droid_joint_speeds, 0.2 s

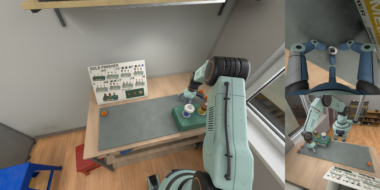R joints 26 52 81 5 40 -139, 507 -265 808, 0 0 -100, -31 95 0, 36, tips 0 -26 133, 23 13 132, -23 13 132. Torso joints 287. Base. Camera 47 194 1534, 63 -13 -76, -21 -98 0

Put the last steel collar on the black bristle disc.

[0.00, 0.00, 0.00, 0.00, 0.00, 0.00, 0.81, 0.000, 0.025, 0.000, -0.024, -0.008, -0.001, 0.025, -0.010, -0.003, 0.000, 0.000, 0.000, 0.00]
